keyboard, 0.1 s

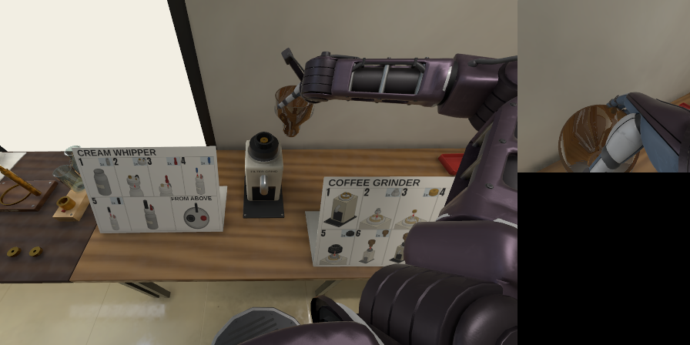R 101 322 517, -42 79 45, 73 0 68, 81, tips 14 -22 98, 18 96 100, 3 96 102, -11 93 101, -23 87 86. Base. Head -22 51. Camera 702, 0 78 63, 100 0 0

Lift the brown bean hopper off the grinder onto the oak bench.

> d19 f11 w8 e3
